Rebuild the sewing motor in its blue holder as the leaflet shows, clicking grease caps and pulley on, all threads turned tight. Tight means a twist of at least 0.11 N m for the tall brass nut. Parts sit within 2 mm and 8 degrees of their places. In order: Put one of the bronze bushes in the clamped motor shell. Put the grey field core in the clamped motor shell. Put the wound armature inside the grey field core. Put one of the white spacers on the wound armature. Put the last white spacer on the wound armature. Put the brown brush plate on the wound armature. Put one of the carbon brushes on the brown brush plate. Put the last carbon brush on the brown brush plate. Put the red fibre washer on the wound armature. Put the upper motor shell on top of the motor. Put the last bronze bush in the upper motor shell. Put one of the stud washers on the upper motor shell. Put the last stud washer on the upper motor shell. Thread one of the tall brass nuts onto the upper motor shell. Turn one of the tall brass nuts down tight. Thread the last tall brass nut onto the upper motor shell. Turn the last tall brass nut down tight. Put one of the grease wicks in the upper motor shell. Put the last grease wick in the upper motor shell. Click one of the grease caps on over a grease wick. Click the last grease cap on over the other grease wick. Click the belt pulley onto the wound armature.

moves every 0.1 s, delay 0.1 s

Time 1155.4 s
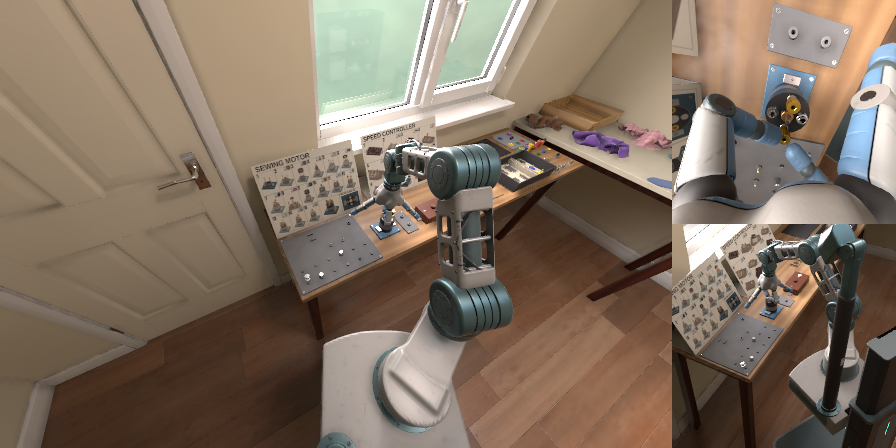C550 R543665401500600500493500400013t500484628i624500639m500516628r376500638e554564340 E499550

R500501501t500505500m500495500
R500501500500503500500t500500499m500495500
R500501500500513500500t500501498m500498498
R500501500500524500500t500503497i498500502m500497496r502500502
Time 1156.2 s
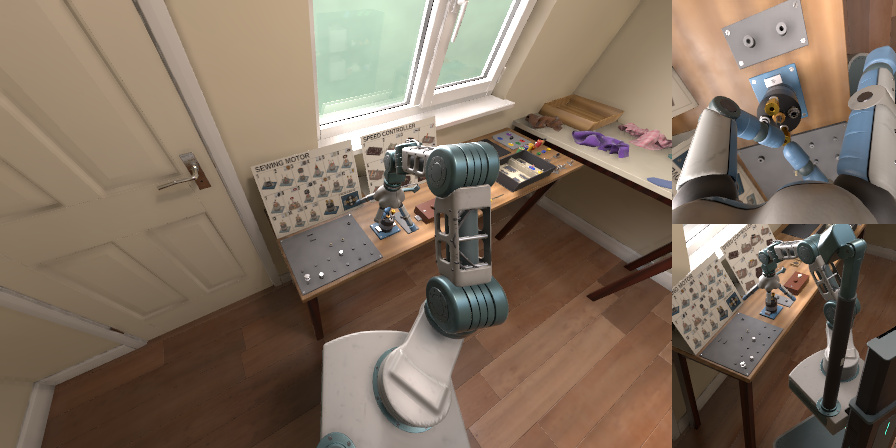C550 R543665401500600500435500424006t500488627i620500642m500513627r380500642e553563340 E499550

R500500500500554500500i496500503m500495496r506500505
R500500500500554500500t500504497i496500503m500494495r507500505
R500500500499554500500i493500505r507500505
R500500500499554500500
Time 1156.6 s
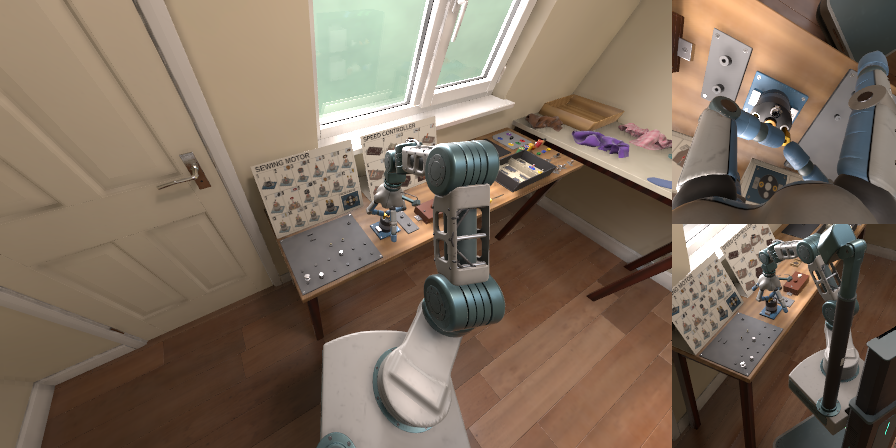C550 R543665401500600500400500494006t500488627i615500645m500513627r388500648e553562340 E499550

R499500500500554500500t500504496i493500505m500493494r505500503
R499500500500553500500t500505496i493500504m500492493r505500503
R499500500500553500500i494500504r505500503
R499500500500554500500i495500503r505500503
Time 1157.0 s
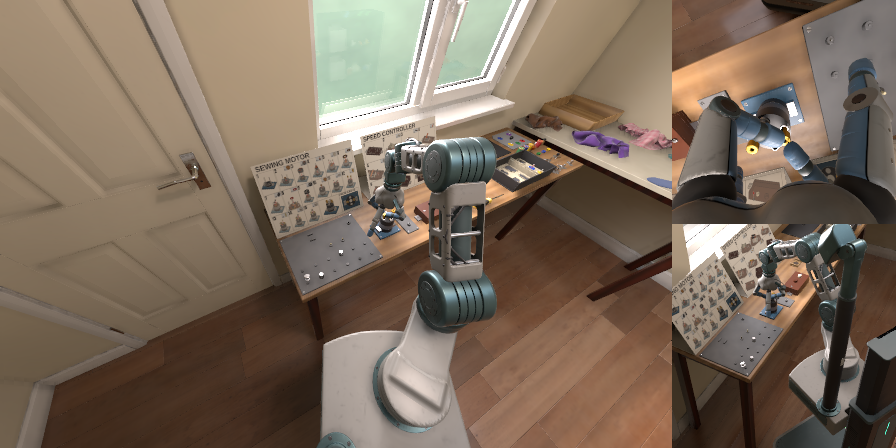C550 R543665401500600500426500567006t500488627i607500651m500513627r394500652e551561341 E499550

R499500500500554500500i495500503r505500502
R500500500500553500500i497500501
R500500501500553500500r503500501e499500501
R500500501500554500500i498500501r504500502
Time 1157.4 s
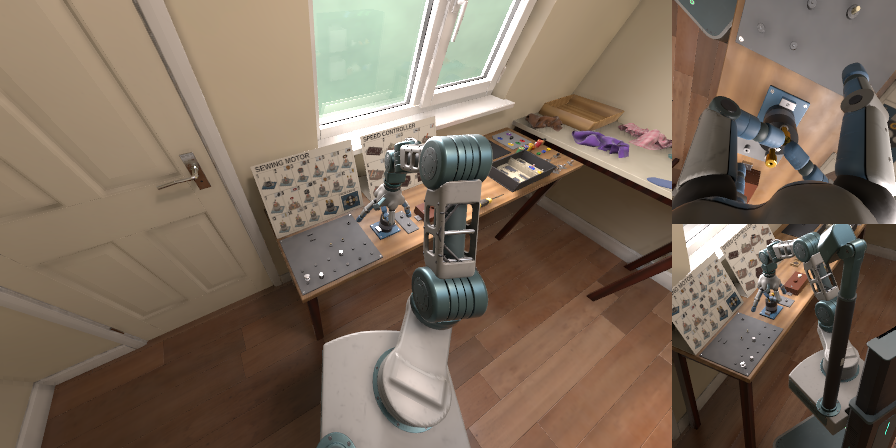C550 R543665401500600500496500600006t500488628i602500654m500513627r399500654e549560341 E499550

R500500501500554500500i496500502
R500500501500554500500
R500500501500554500500
R500500501500554500500
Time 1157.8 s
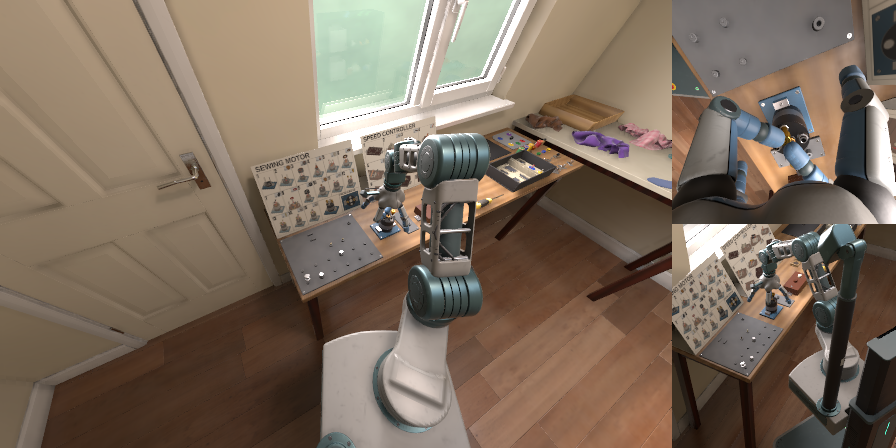C550 R543665401500600500569500572006t500488628i598500656m500513627r403500656e548559342 E499550

R500500501500554500500
R500500501500553500500
R500500501500553500500
R500500501500554500500
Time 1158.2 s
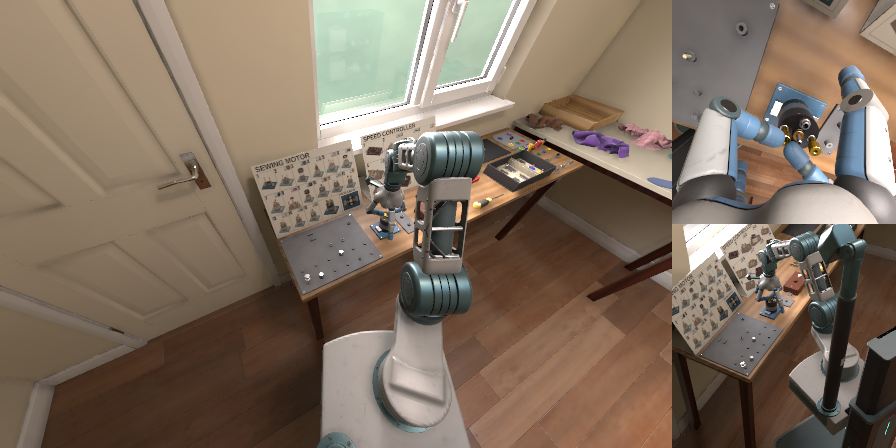C550 R543665401500600500600500501006t500488628i598500656m500513627r403500656e545559342 E499550

R500500501500554500500
R500500501500554500500
R500500501500554500500
R500500501500552499500e497500501
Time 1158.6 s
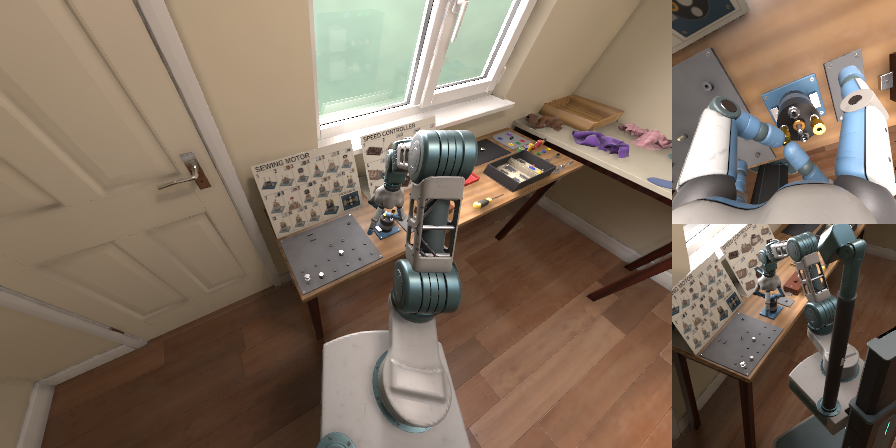C550 R543665401500600500570500429006t500488628i598500656m500513628r403500656e543558343 E499550

R500500501500543499500
R500500500500532500500
R500500500500517500500
hold
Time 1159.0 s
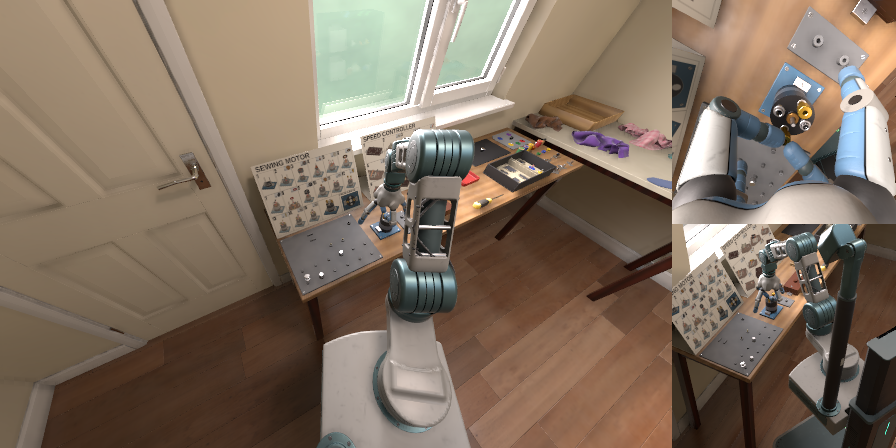C550 R543665401500600500520500402006t500488628i598500656m500513628r403500656e542558343 E499550

hold
R500500500500500500500t500504497m500494495
Rt500501499m500498498
Rt500499500m500501500
Rt500496500m500504500
hold
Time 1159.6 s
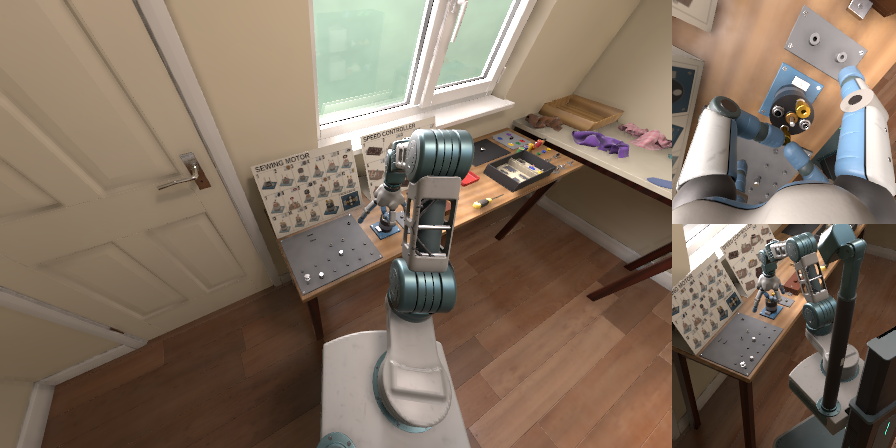C550 R543665401500600501519500402007t500487628i598500656m500513627r403500656e541558343 E499550

Rt500497500i506500497r494500497
R500500500500498500500i515500491m500501500r485500492
R500499500500488500500i518500489r485500491
R500499500500476500500i514500490r486500491
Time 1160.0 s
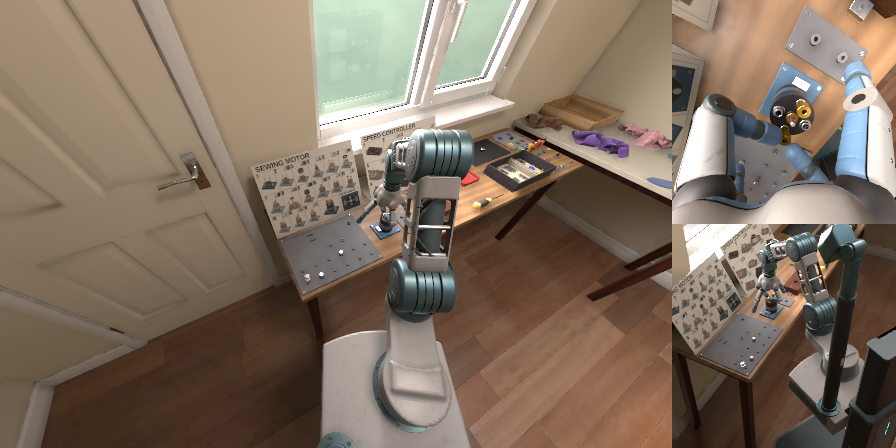C550 R543665401500600500522500402014t500484628i607500651m500517628r394500651e541558343 E499550

R500499500500462500500i512500491r487500490
R501500500500452500500i509500493r489500491
R500500500500447500500i506500495
R500500500500446500500
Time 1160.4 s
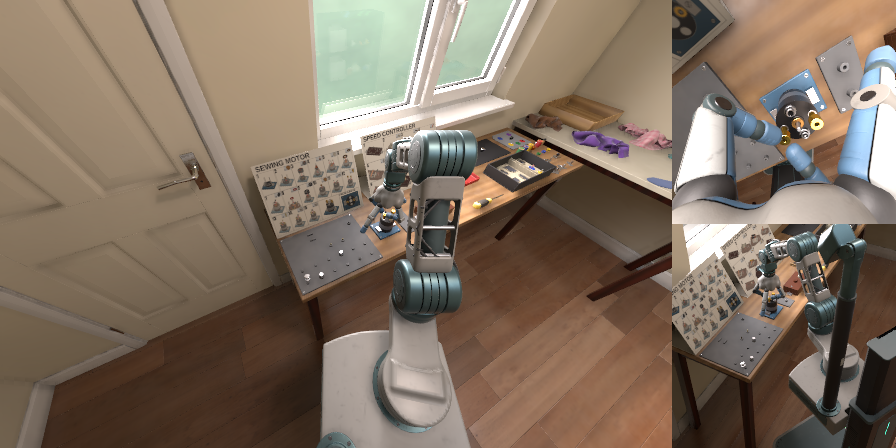C550 R543665401500600500579500439014t500484628i623500639m500517628r378500640e543558342 E499550

R500500500500446500500i501500499r498500498
R500500500500446500500
R500500500500446500500
R500500500500446500500
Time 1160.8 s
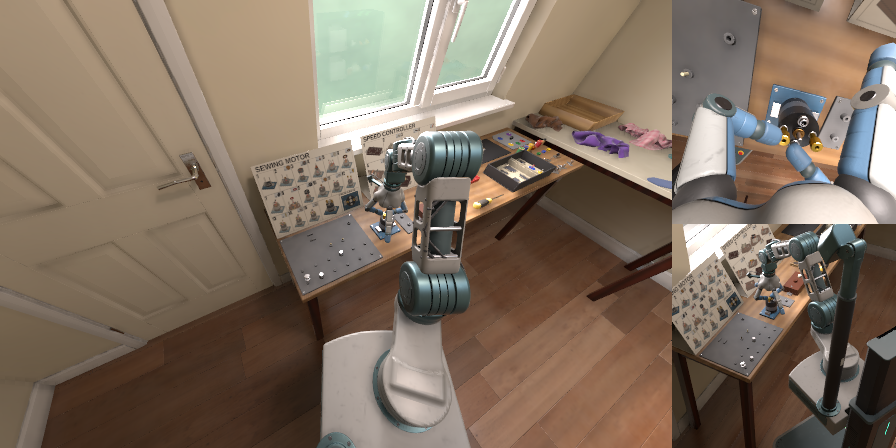C550 R543665401500600500600500505014t500484628i623500639m500517628r376500638e545558342 E499550

R500500500500446500500
R500500500500447500500
R500500500500447500500
R500500500500446500500
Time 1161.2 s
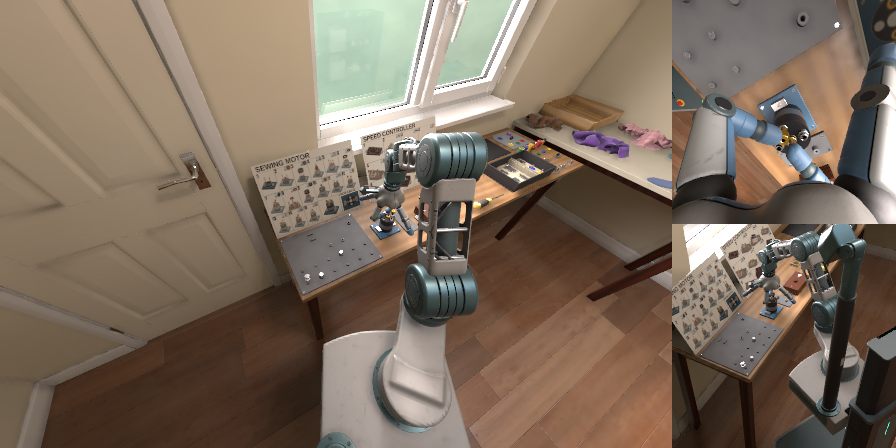C550 R543665402500600501566500575014t500484628i623500639m500517628r376500638e547559342 E499550

R500500500500446500500e508504499
R500500500500446500500
R501500499500446500500
R500499500500446500500
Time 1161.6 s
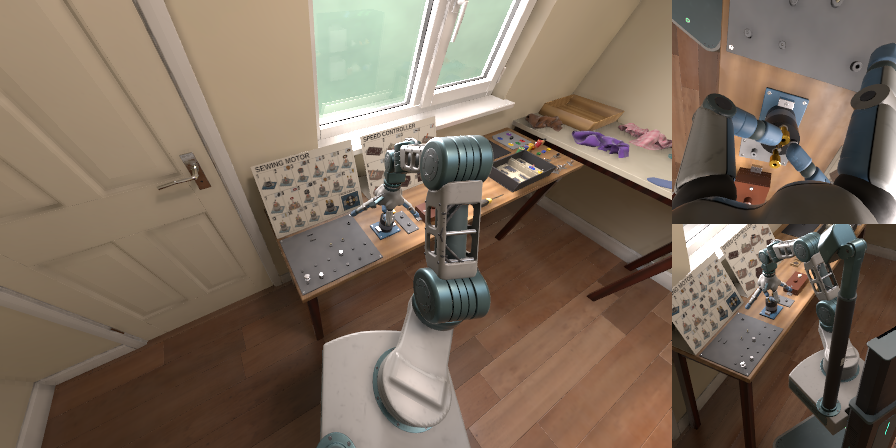C550 R543665401500600500481500598014t500484628i623500639m500517628r376500638e550560341 E499550

R500500500500446500500
R500500500500446500500
R500500500500447500500
R499500500500447500500
